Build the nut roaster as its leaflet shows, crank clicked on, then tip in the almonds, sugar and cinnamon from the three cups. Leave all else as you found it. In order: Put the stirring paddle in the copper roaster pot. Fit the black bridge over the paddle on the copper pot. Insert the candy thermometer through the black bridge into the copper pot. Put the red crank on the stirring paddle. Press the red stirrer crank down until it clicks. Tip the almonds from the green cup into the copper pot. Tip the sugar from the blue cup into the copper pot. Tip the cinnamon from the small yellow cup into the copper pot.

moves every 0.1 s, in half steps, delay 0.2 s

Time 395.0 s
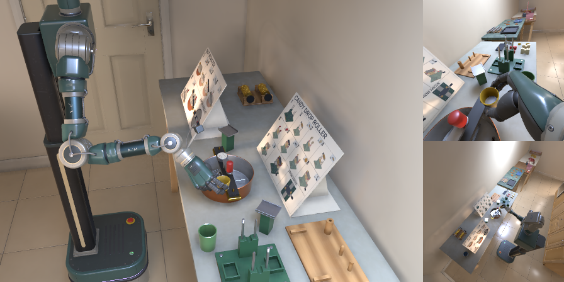C535 R510728507568572513516502401037t515519625i524572625m506570625r490543556l478542551e392704530

R532576434496552498500
R529572443496546498500
R520564464497530500500
R509556483497516500500
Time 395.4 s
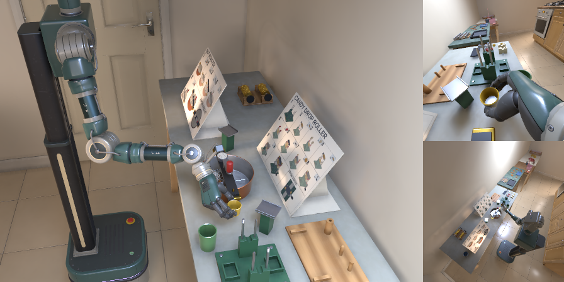C535 R518741490569571485477501403037t515519625i524572625m506570625r490543556l478542551e411705541

R499542496
R497528500
R497512500
R498504501
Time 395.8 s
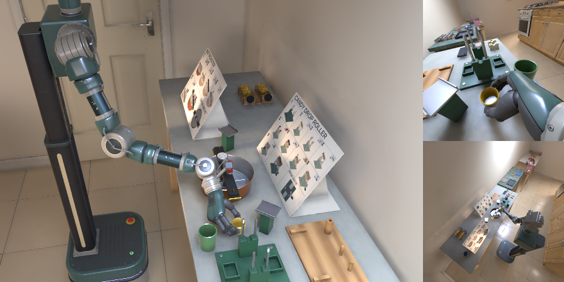C535 R520752486567570477467500406037t515519625i524572625m506570625r490543556l478542551e417703543

hold
hold
Rt501509499i499495499m500496499
Rt500499500i500499500m500499500
